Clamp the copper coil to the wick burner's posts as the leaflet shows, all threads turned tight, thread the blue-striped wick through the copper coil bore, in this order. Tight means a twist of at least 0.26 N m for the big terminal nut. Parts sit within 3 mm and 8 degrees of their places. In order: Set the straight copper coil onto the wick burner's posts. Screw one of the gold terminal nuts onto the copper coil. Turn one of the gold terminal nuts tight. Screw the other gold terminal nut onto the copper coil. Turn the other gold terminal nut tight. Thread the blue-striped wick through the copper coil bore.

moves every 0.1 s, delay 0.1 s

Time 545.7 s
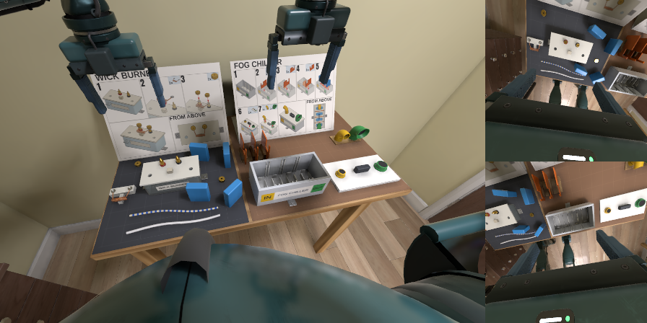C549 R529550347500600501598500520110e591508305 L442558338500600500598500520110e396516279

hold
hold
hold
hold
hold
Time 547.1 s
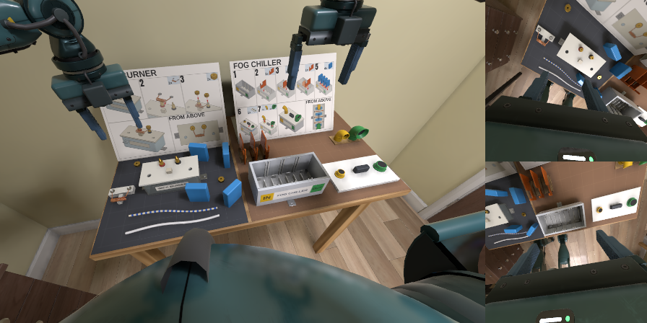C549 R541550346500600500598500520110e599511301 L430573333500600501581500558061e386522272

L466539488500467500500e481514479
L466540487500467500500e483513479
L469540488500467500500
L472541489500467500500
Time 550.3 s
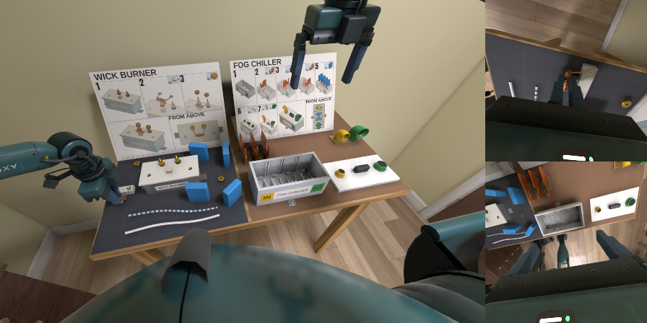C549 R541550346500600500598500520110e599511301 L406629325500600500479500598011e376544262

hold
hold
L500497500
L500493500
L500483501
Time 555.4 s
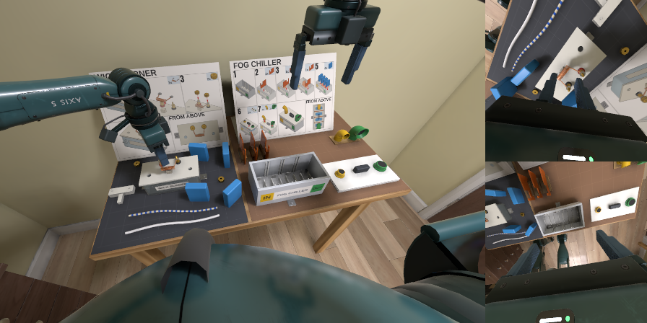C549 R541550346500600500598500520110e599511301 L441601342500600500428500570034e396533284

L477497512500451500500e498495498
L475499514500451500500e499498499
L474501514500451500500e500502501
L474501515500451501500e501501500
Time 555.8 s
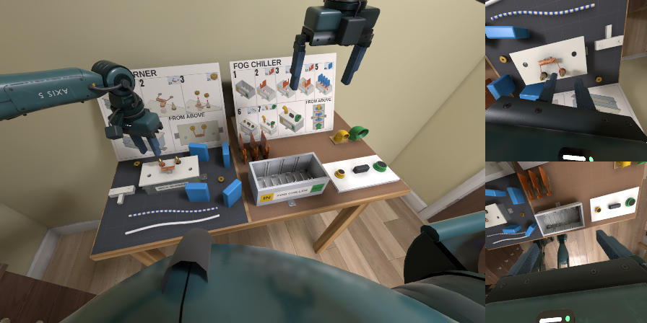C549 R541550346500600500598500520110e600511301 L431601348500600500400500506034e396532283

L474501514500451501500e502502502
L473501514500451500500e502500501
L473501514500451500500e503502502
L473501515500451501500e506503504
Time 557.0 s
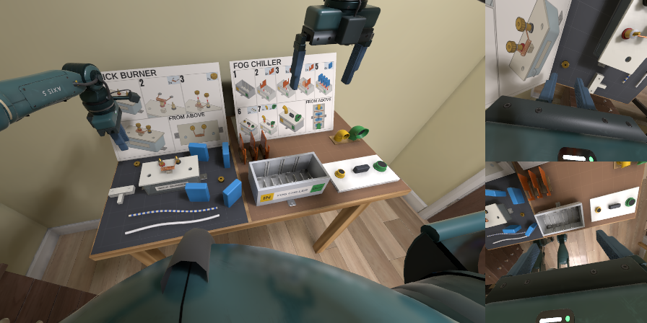C549 R541550346500600500598500520110e599511301 L406608362500600500540500408034e403539288

L500526500500462501500
L500522500501470500500
L500516500501482500500
L500510500500491500500
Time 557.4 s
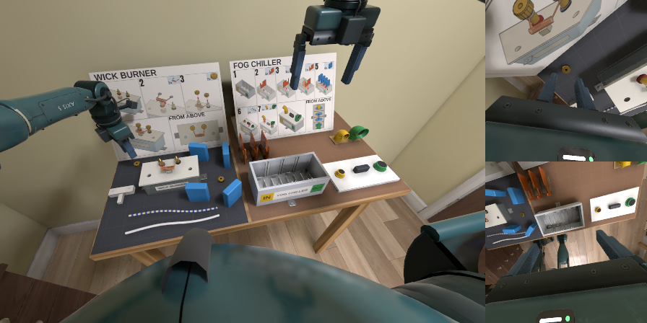C549 R541550346500600500598500520110e600511301 L405619362500600500580500440034e405545290

L500504500
hold
hold
L500500500
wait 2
L500505500
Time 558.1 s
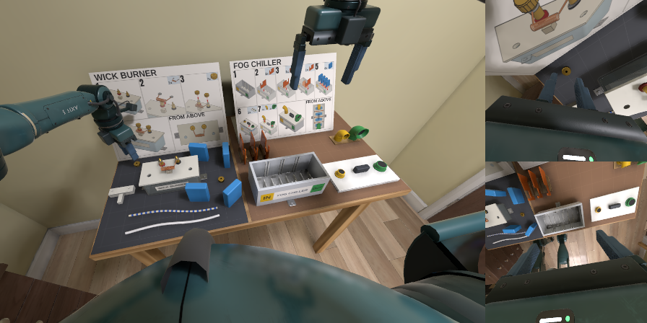C549 R541550346500600500598500520110e600511301 L405620362500600500582500443034e406546290

L500510500
L501517500
L501521500
L500521500
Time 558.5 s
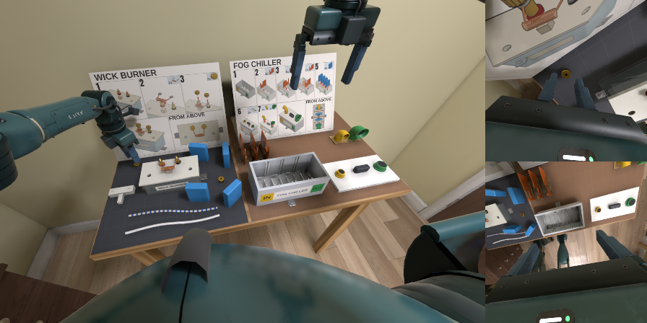C549 R541550346500600500598500520110e600511301 L406625362500600500582500443034e408548290

L500517500
L500512500
L500507500
L500503501
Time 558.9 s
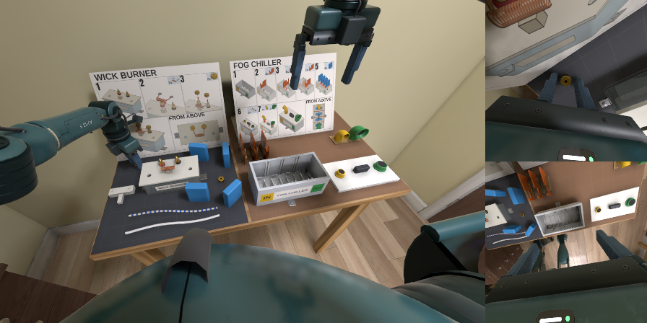C549 R541550346500600500598500520110e600511301 L406632362500600500582500443034e411554291

hold
hold
L499500500500500500475
hold
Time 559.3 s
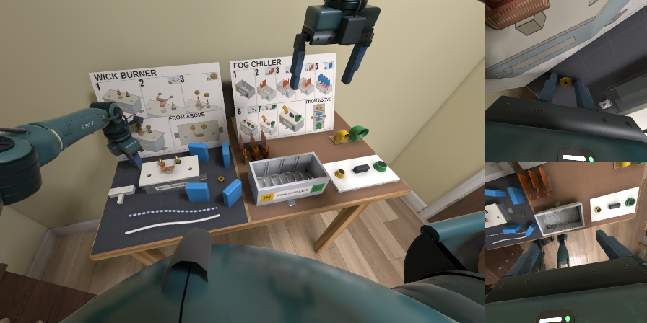C549 R541550346500600500598500520110e600511301 L406632363500600500582500442029e412554291

L500500500
hold
hold
hold
L500497500
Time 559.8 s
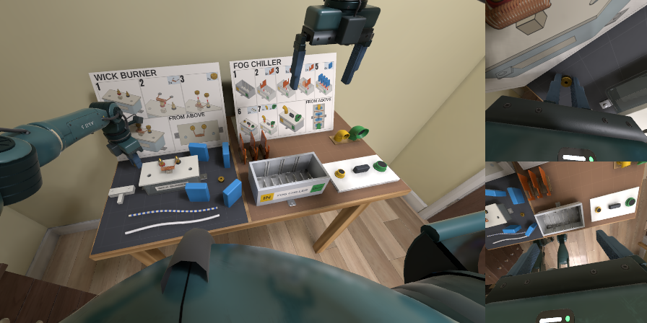C549 R541550346500600500598500520110e600511301 L406632363500600500582500442019e412555291

L500493500
L500484500500502500500
L500474500500504500500
L500463500500507500500
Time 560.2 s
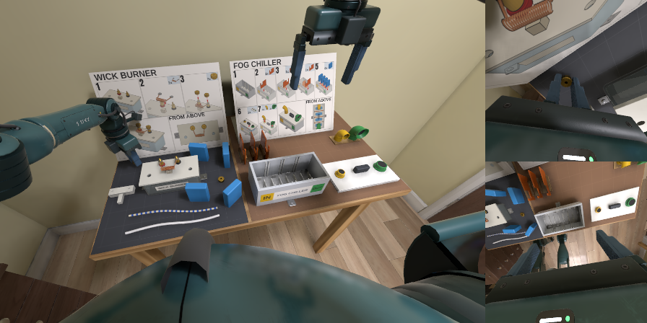C549 R541550346500600500598500520110e600511301 L406626363500600500580500440019e408550290

L500456499500509500500
L504453498500511500500
L509456496500511499500
L519465493499511499500e492473493
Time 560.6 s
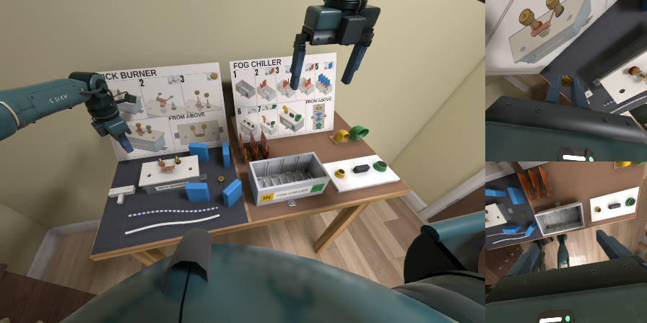C549 R541550346500600500598500520110e600511301 L407608362500600501571501429019e402538288

L528474489499512500500
L538484485499512500500
L544491481500511500500
L545495481500511499500
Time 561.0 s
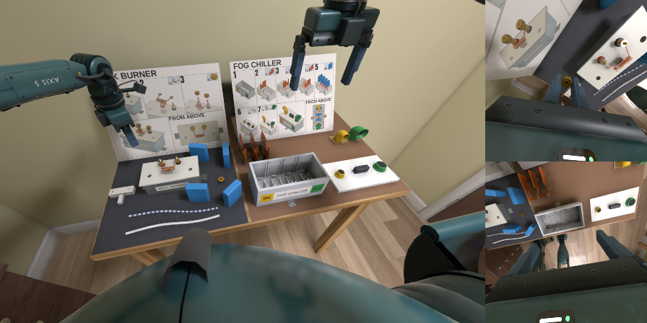C549 R541551346500600500598500520110e600511301 L422600356500600500558500418019e399530285

L542497483500510499500
L534501487499508499500
L524505490499505500500
L513506495500503500500
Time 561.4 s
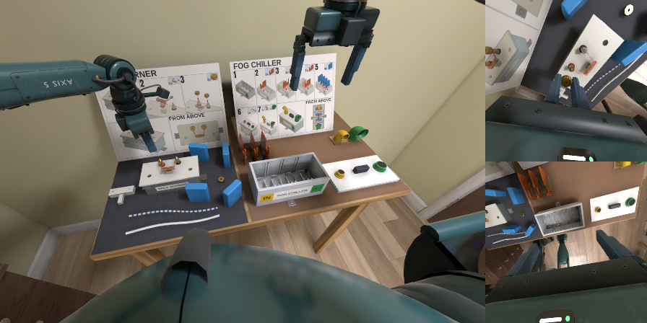C549 R541551346500600500598500520110e600511301 L435600350500600500548500412019e400528285

L505506498
hold
L500502500
L500500500
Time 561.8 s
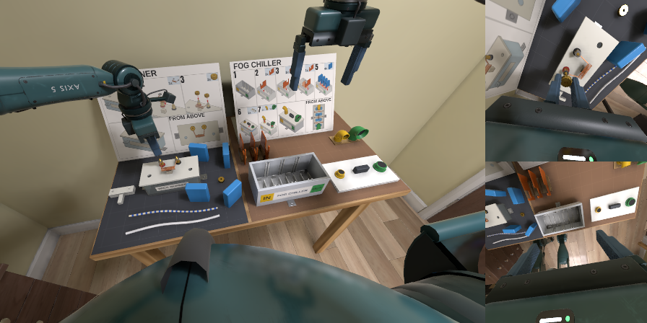C549 R541551346500600500598500520110e600511301 L437602349500600500547500412019e400529286

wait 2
L499504499
L498509499
L498515498
L498516498
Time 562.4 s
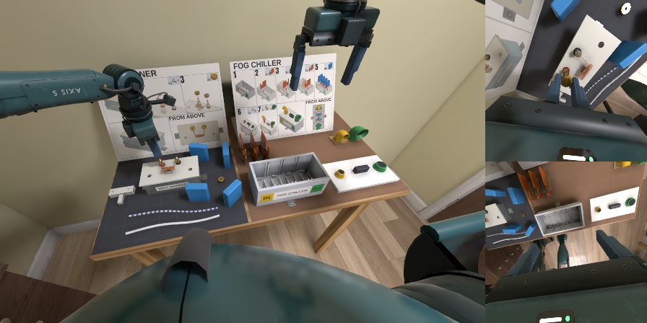C549 R541551346500600500598500520110e600511301 L437604349500600500547500412019e400530286

L499515499
L500511500
L500508500
L500505500
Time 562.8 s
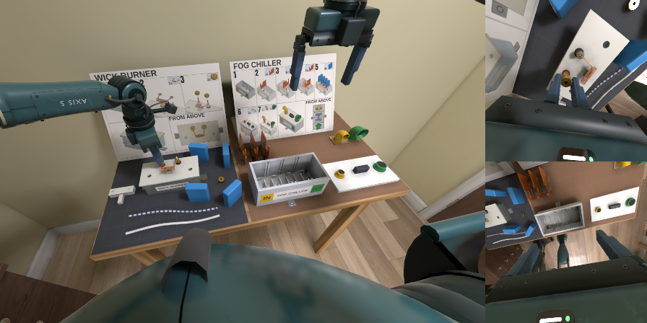C549 R541551346500600500598500520110e600511301 L437610348500600500547500412019e400532286

hold
L500502500
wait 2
L500502500500518500500
L500502500500537500500
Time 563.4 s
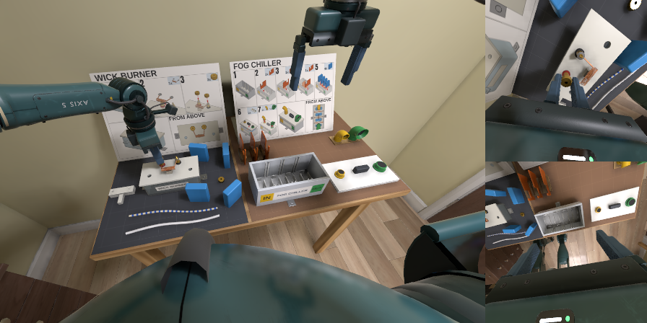C549 R541551346500600500598500520110e600511301 L436610349500600500545500411019e400533286

L500502500500550500500
L500502500500554500500
L500502499500557500500
L500502499500557500500
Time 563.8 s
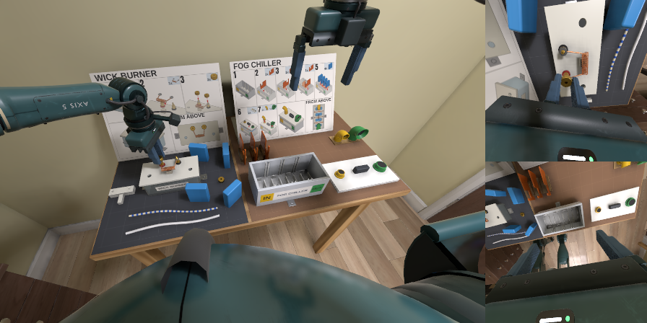C549 R541551346500600500598500520110e600511301 L436610349500600500476500403019e400535286

L500502499500557500500
L500502499500557500500e500500500
L500502499499558500500
L500502499499558500500
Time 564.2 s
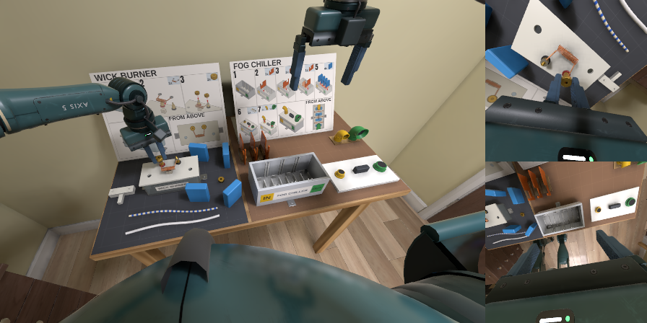C549 R541550346500600500598500520110e600511301 L436610349500600501413500450019e399536286

L500502499500557500500
L500502499500557500500
L500502499500558500500
L499502499499558500500
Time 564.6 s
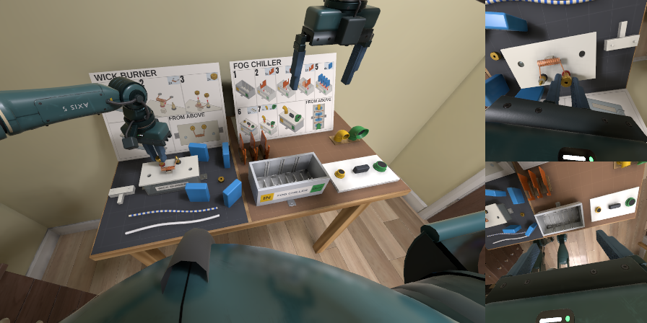C549 R541550346500600500598500520110e600511301 L437610349500600501408500539019e399537286

L499502499499557500500
L499502499500557500500
L499502499500557500500
L499502499499557500500e500499499
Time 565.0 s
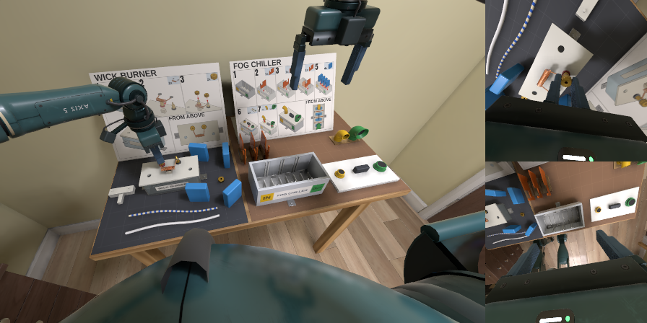C549 R541550346500600500598500520110e599511301 L437610349500600501456500590019e399538286

L499502499499557500500
L499502499500558500500
L499502499500557500500
L499502499499557500500
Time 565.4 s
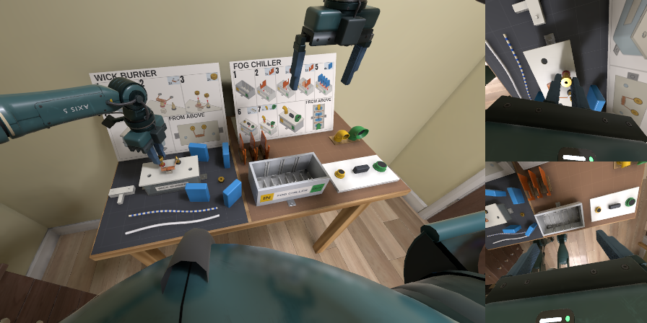C549 R541550346500600500598500520110e600511301 L437610349500600501535499594019e398539286

L499502499499557500500
L499502499500557500500
L499502500500557500500
L499502500500557500500
